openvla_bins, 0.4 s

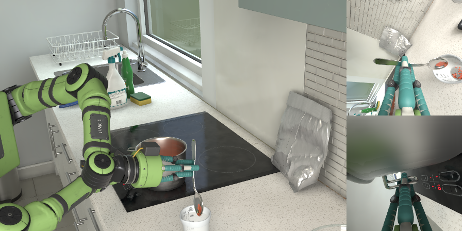R -141 140 1422, 27 -10 96, 47 88 -4, 12. L 42 126 1096, 89 3 45, 25 79 -56, 17. Camera 710, -6 -93 -37

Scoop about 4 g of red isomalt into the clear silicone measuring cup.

128 128 128 128 128 128 0 126 128 127 130 130 123 0
